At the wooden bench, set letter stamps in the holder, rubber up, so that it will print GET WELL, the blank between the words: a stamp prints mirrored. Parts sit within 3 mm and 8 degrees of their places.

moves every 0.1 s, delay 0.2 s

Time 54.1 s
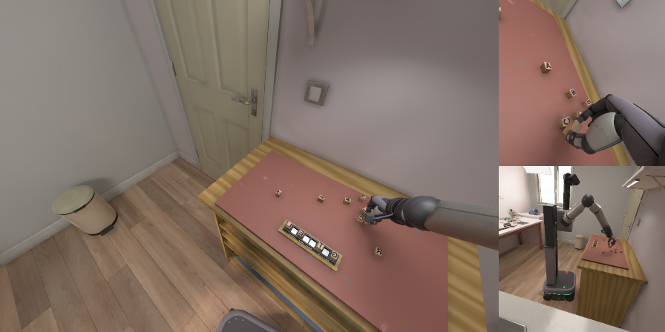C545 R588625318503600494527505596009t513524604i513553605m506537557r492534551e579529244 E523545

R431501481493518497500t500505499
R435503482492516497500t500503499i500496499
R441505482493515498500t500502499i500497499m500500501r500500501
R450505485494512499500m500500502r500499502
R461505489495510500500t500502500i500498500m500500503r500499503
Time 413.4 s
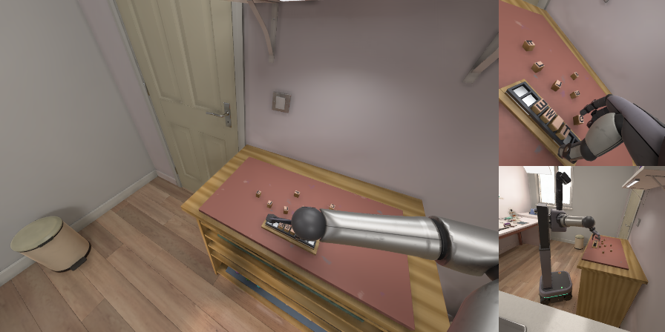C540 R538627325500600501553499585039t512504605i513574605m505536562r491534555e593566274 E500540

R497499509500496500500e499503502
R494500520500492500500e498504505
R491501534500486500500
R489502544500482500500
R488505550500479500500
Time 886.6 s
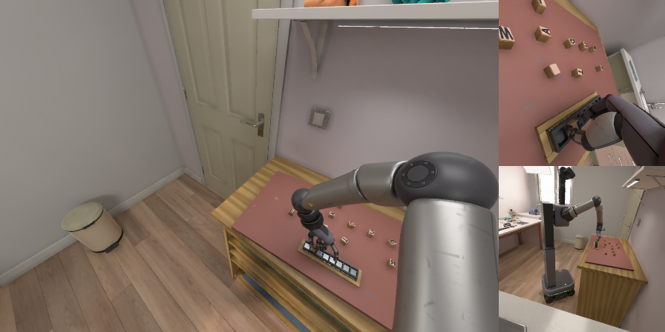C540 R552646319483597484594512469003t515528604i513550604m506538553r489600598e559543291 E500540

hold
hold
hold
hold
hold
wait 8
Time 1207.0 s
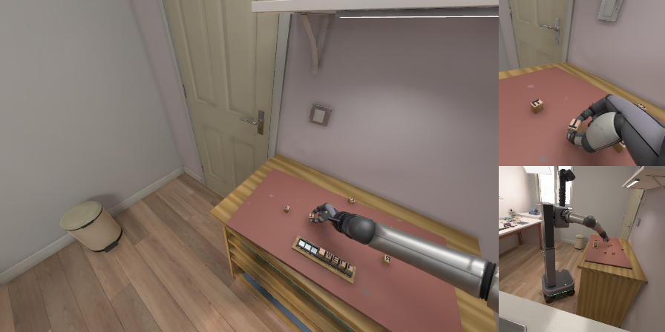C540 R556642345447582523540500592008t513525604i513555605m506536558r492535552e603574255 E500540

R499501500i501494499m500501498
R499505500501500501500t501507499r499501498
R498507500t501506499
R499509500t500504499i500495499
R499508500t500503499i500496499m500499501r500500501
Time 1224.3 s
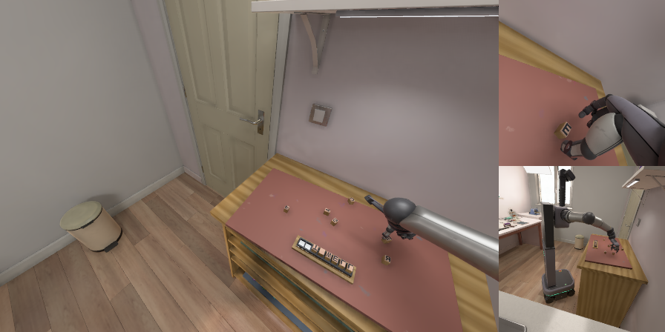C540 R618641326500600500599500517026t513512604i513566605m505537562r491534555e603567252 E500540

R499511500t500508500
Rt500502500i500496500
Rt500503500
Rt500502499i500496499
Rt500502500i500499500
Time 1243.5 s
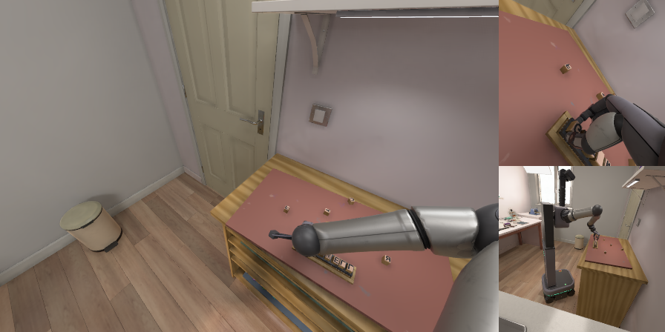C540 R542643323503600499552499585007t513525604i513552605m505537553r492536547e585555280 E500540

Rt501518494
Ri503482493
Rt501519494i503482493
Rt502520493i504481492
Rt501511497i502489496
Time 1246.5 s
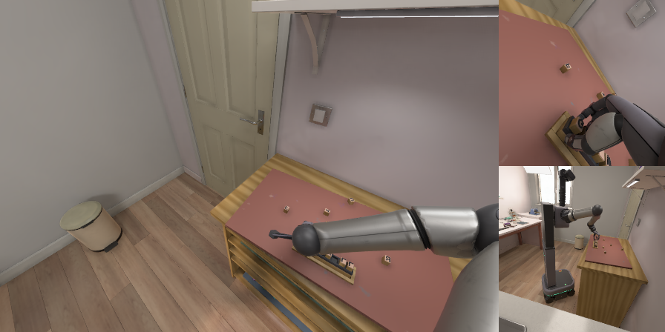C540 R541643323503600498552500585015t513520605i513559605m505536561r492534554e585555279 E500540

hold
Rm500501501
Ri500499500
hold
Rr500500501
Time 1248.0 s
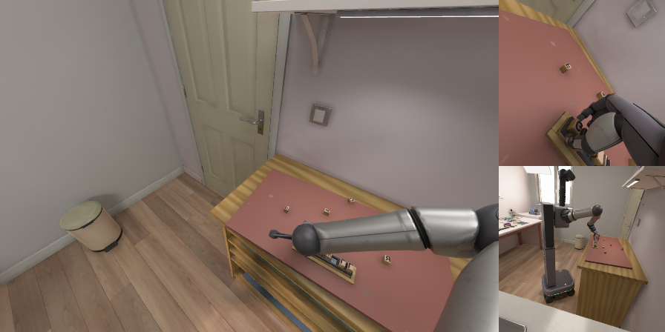C540 R541643323503600498552500585016t513519605i513559605m505537562r492533556e585555279 E500540

hold
hold
hold
hold
hold
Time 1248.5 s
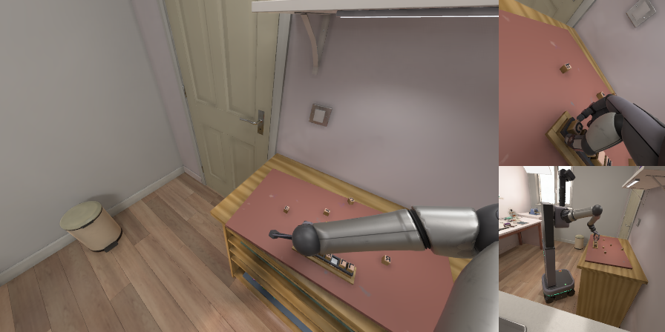C540 R541643323503600498552500585015t512520605i513559605m505537562r492533556e585555279 E500540

Ri500499500
hold
hold
hold
hold
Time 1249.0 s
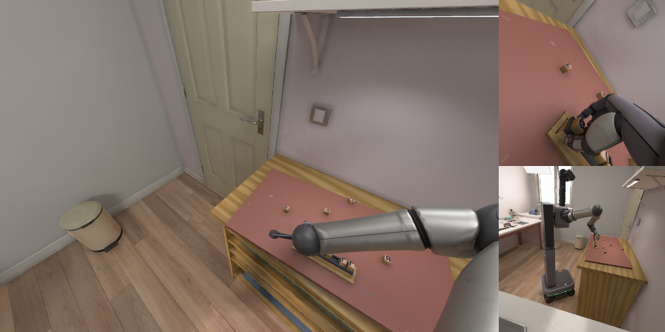C540 R542643323503600498552500585016t513519605i513559605m505537562r492533556e585555279 E500540

hold
hold
hold
Rt500501500
hold
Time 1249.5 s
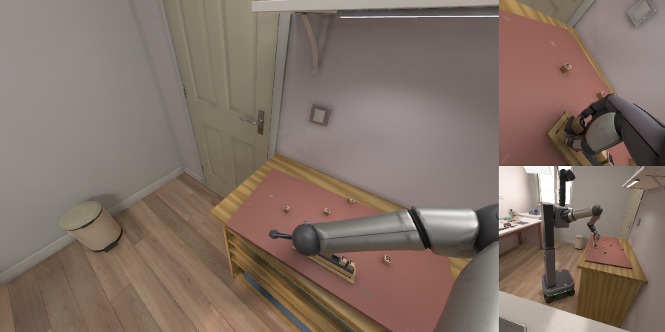C540 R542643323503600498552500585016t513520605i513560606m505537562r492533556e585555279 E500540

hold
hold
hold
hold
hold
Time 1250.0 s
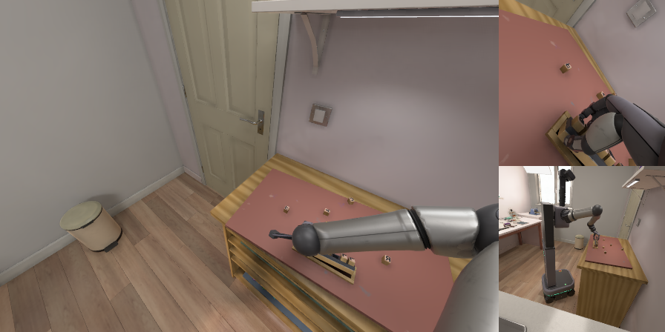C540 R541643323503600498552500585019t512518605i513561606m505537562r492533556e585555279 E500540

hold
hold
hold
hold
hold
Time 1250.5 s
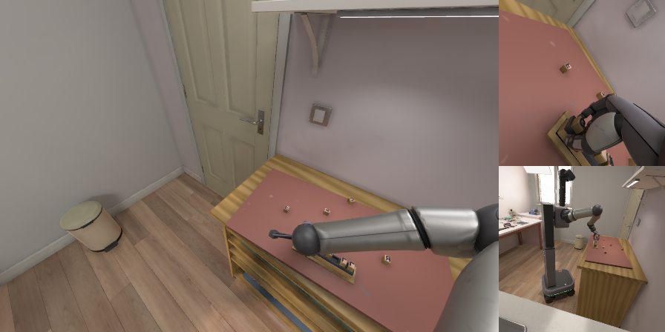C540 R541643323503600498552500585017t512518605i513560606m505537562r492533556e585555279 E500540

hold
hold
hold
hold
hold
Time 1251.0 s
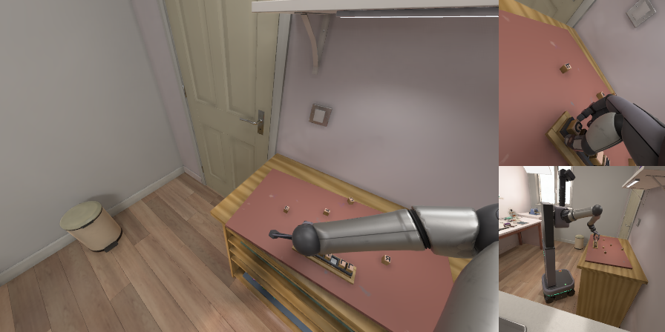C540 R541643323503600498552500585016t512519605i513559605m505537562r492533556e585555279 E500540

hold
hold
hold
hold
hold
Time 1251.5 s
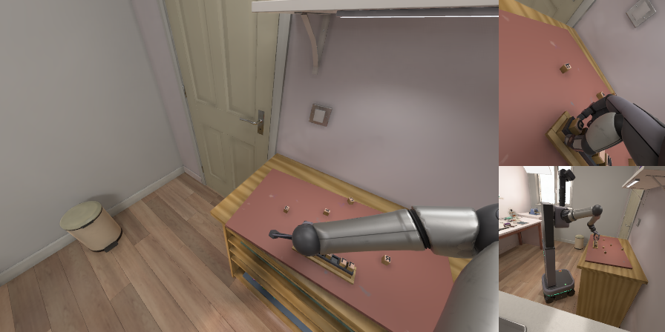C540 R541643323503600498552500585016t512519605i513559605m505537562r492533556e585555279 E500540

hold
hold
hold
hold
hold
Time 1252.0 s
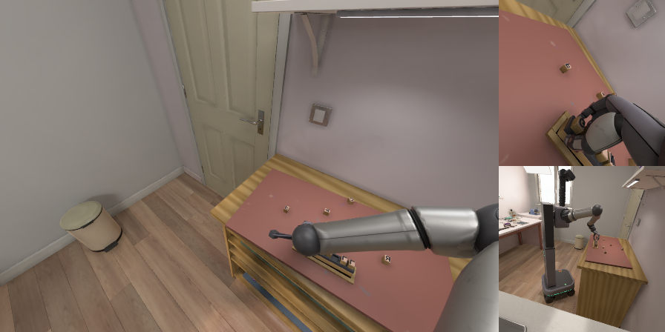C540 R542643323503600498552500585017t512519605i513559605m505537562r492533556e585555279 E500540

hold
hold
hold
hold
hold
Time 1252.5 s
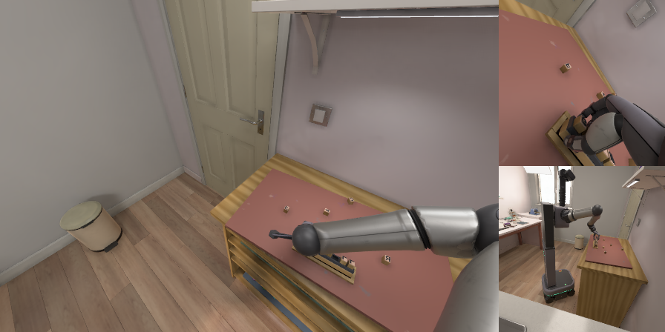C540 R541643323503600498552500585017t512518605i513560606m505537562r492533556e585555279 E500540

Rt501504499
hold
hold
Rt500501500
hold
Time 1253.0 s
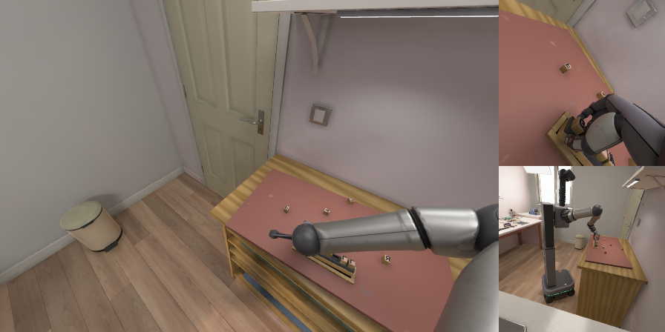C540 R541643323503600498552500585017t513519604i513560605m505537562r492533556e585555279 E500540

Rt499500500
Rt500503500
hold
hold
hold
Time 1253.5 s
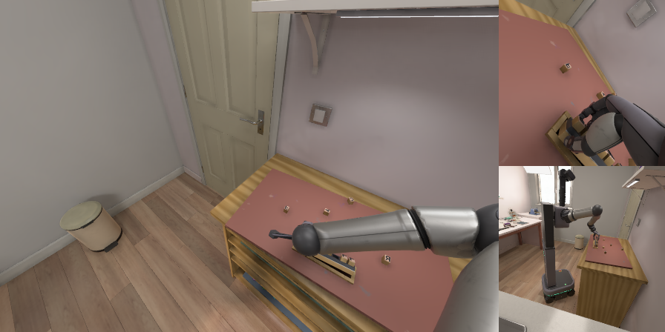C540 R541643323503600498552500585020t512517605i513561606m505537562r492533556e585555279 E500540

hold
hold
hold
hold
hold
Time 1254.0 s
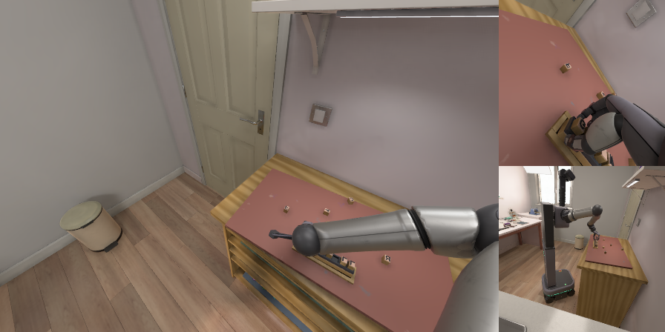C540 R542643323503600498552500585016t512519605i513560605m505537562r492533556e585555279 E500540

hold
hold
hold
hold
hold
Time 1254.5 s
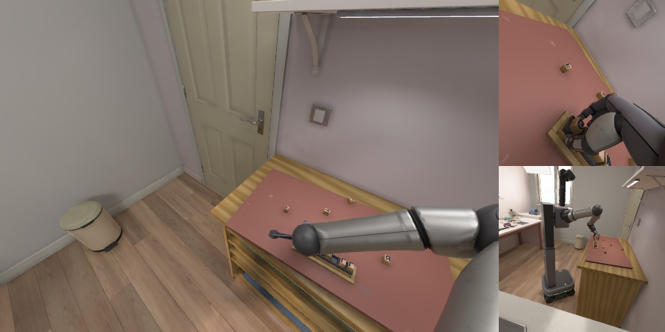C540 R542643323503600498552500585016t512520605i513559605m505537562r492533556e585555279 E500540

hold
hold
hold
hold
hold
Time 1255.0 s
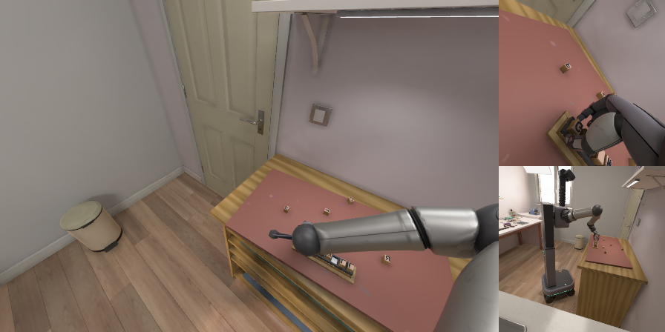C540 R542643323503600498552500585016t512520605i513559605m505537562r492533556e585555279 E500540

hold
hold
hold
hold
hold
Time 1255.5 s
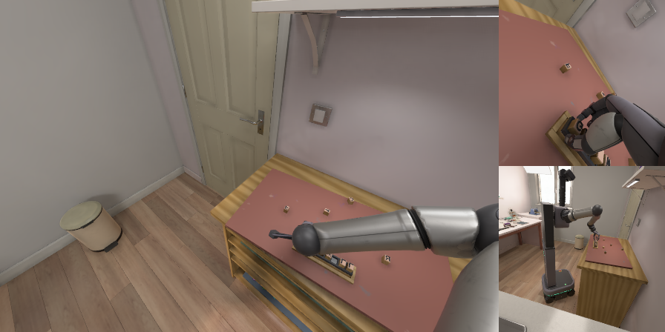C540 R542643323503600498552500585016t512520605i513560605m505537562r492533556e585555279 E500540

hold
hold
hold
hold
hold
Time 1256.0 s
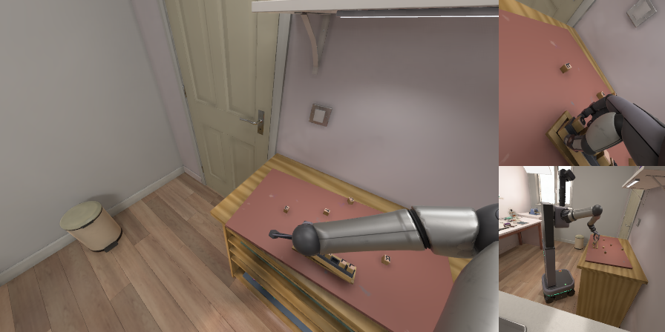C540 R541643323503600498552500585018t513518605i513561606m505537562r492533556e585555279 E500540

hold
Rt500506499i500495499
Rt501511498i501490498m500500499r500501499
Rt500511498m500500498r500500498
Rt500510498i501491498m500500498r500500498
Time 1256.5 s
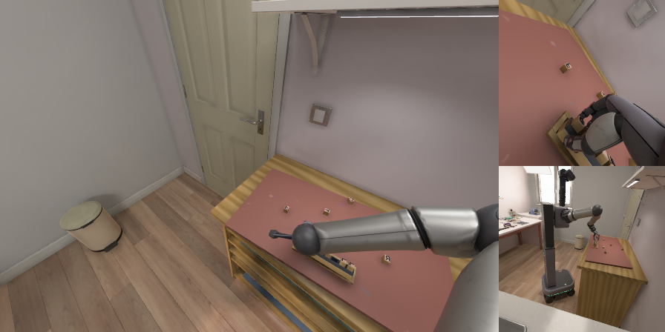C540 R541643323503600498552501585017t513519605i512560605m505537562r492533556e585555279 E500540

Ri501492498m500500498r500500498
Rt500510498i502491498m500500498r500501498
Rt499510497i502488497
Rt500511497i502489498
Rt500512497i502487497m500500499r500500499
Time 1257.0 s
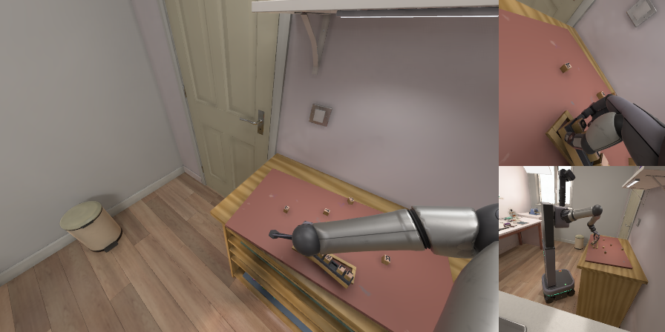C540 R541643323503600498552500585014t514521605i513558605m505537559r492534553e585555279 E500540

Rt499513497i502487497
Rt499505499i501492498
Rt499499500i500499499m500500501r500500501
Rt500493501i499508501m500500501r500500501
Rt500490501i499509501m500500502r500500502
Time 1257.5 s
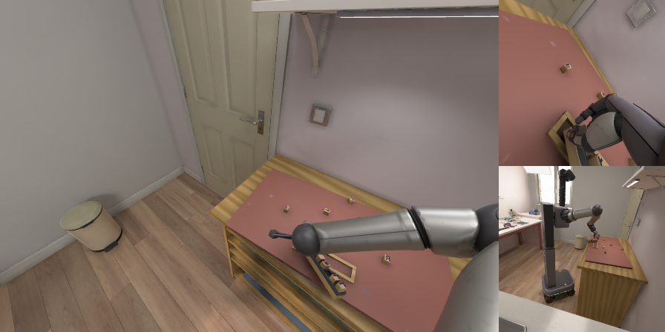C540 R541643323503600498552500585004t514527603i514551604m505537558r492535551e585555279 E500540

Rt499493501m500500502r500500502
Ri500503501m500500503r500499502
Rt498498500r500499502
hold
Rm500500501r500500501
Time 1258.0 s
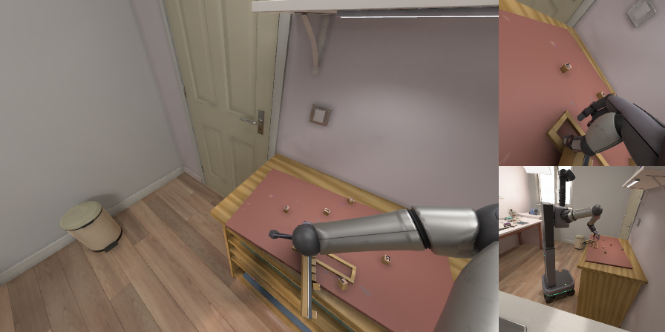C540 R542643323503600498552500585020t514517605i513562605m505537561r492534554e585555279 E500540

hold
hold
hold
hold
hold
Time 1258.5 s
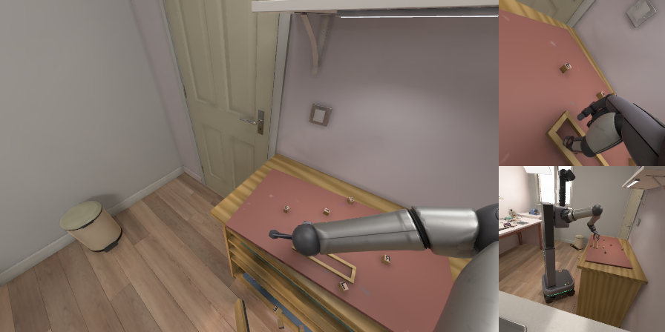C540 R542643323503600498552500585020t513517605i513562606m505537562r492534555e585555279 E500540

hold
hold
hold
hold
hold
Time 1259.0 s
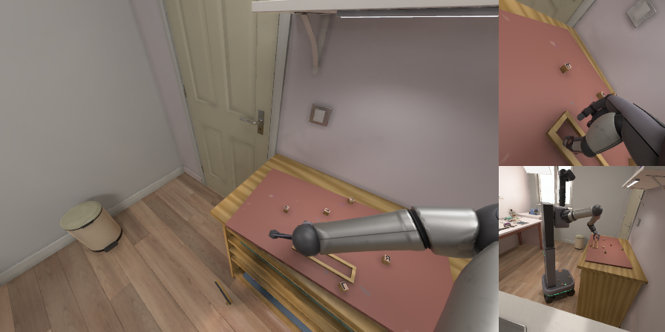C540 R541643323503600498552500585020t513517604i513562606m505537562r492534555e585555279 E500540

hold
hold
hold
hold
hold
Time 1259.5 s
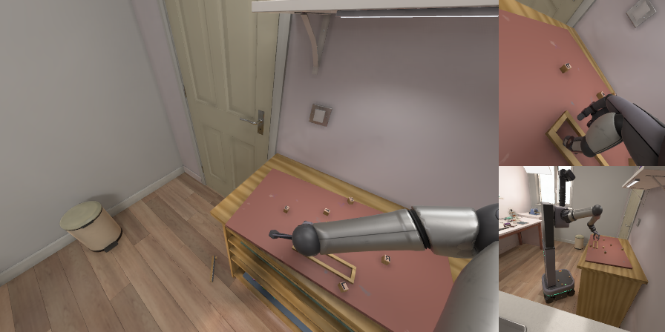C540 R541643323503600498552500585020t513517604i513562606m505537562r492534555e585555279 E500540

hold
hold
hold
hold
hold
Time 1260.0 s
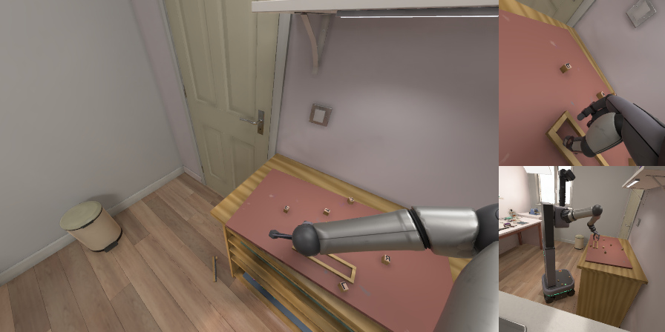C540 R541643323503600498552500585020t513517604i513562606m505537562r492534555e585555279 E500540

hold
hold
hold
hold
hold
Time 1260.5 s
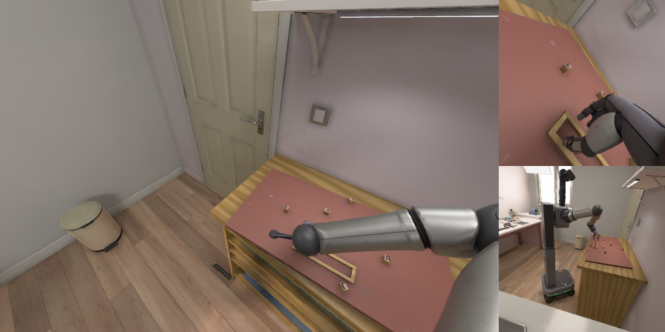C540 R541643323503600498552500585020t513517604i513562606m505537562r492534555e585555279 E500540

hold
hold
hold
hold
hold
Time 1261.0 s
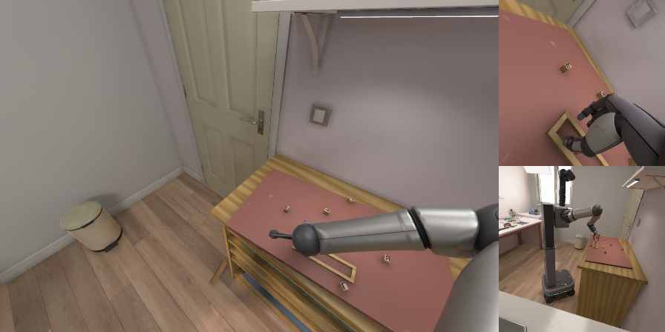C540 R541643323503600498552500585020t513517604i513562606m505537562r492534555e585555279 E500540

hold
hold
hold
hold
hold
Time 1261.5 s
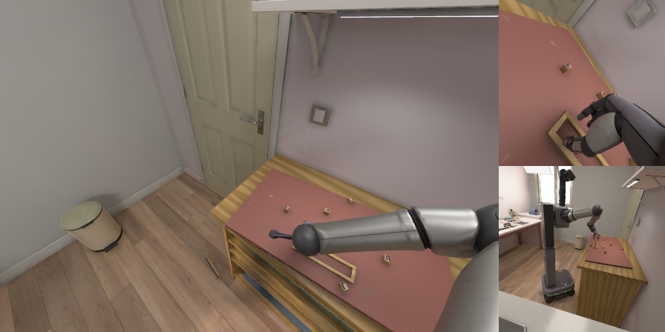C540 R541643323503600498552500585020t513517604i513562606m505537562r492534555e585555279 E500540

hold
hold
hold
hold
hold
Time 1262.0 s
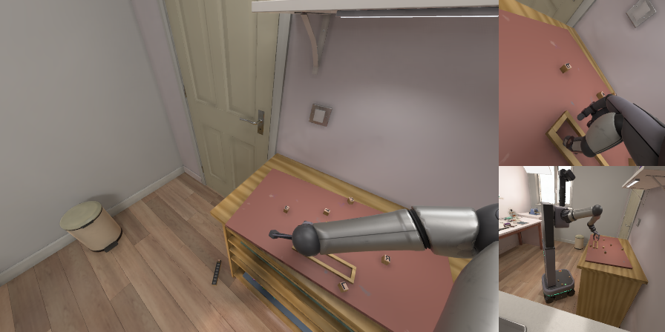C540 R541643323503600498552500585020t513517604i513562606m505537562r492534555e585555279 E500540

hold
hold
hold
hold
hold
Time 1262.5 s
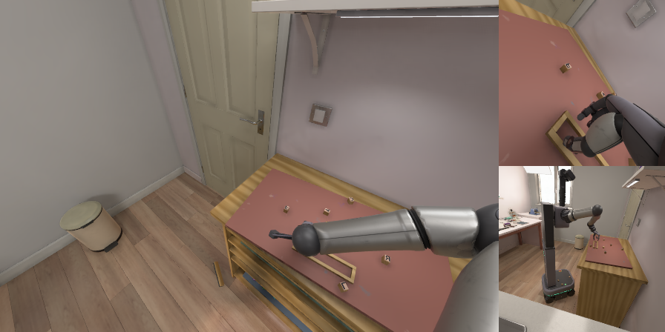C540 R541643323503600498552500585020t513517604i513562606m505537562r492534555e585555279 E500540

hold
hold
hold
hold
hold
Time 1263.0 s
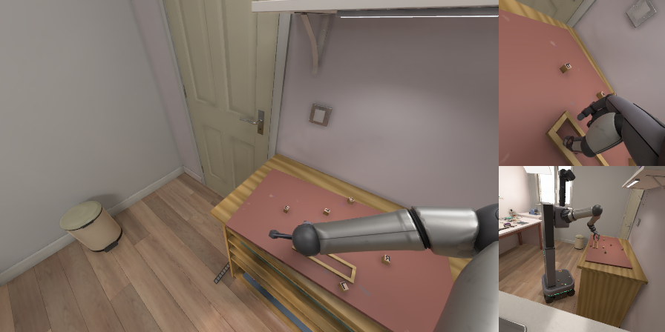C540 R541643323503600498552500585020t513517604i513562606m505537562r492534555e585555279 E500540

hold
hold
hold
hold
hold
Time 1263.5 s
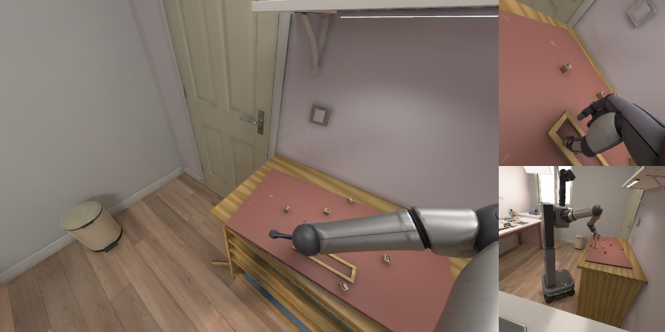C540 R541643323503600498552500585020t513517604i513562606m505537562r492534555e585555279 E500540

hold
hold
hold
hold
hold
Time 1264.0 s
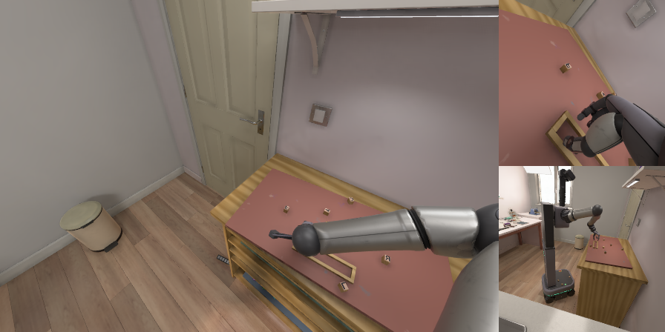C540 R541643323503600498552500585020t513517604i513562606m505537562r492534555e585555279 E500540

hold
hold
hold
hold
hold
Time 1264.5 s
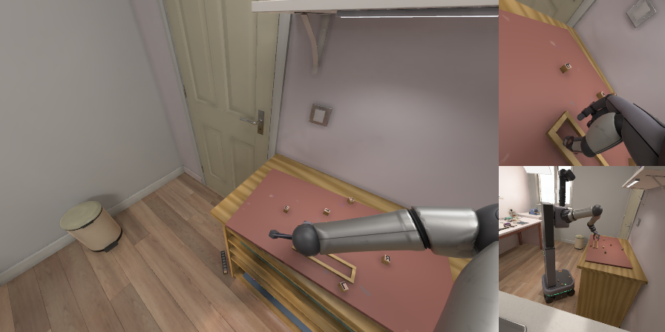C540 R541643323503600498552500585020t513517604i513562606m505537562r492534555e585555279 E500540

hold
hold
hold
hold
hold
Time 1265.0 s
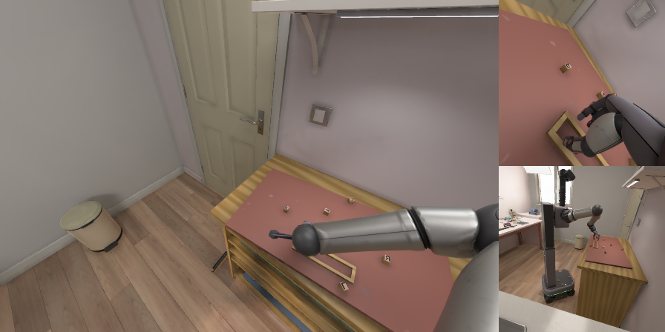C540 R541643323503600498552500585020t513517604i513562606m505537562r492534555e585555279 E500540

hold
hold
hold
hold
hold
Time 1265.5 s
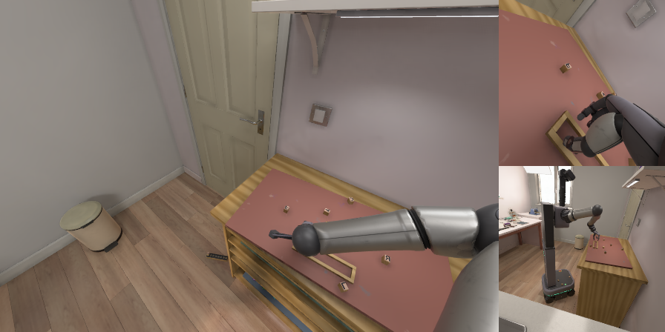C540 R541643323503600498552500585020t513517604i513562606m505537562r492534555e585555279 E500540

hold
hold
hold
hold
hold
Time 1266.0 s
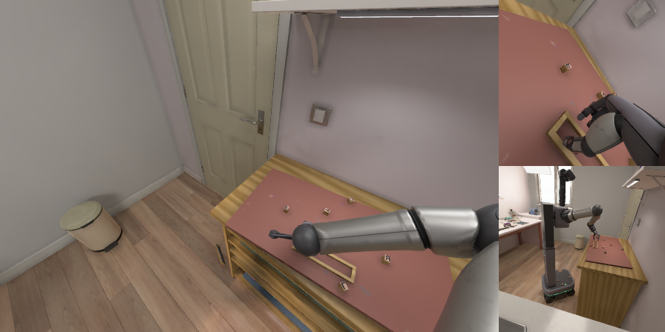C540 R541643323503600498552500585020t513517604i513562606m505537562r492534555e585555279 E500540

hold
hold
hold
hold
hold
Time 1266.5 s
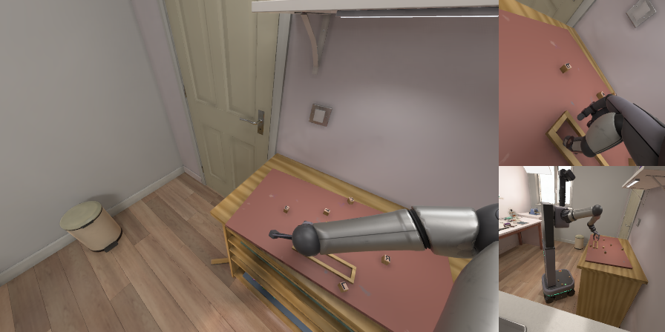C540 R541643323503600498552500585020t513517604i513562606m505537562r492534555e585555279 E500540

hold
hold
R506491500t500493500i500507500
R513481500t500487500i500513500
R524468499
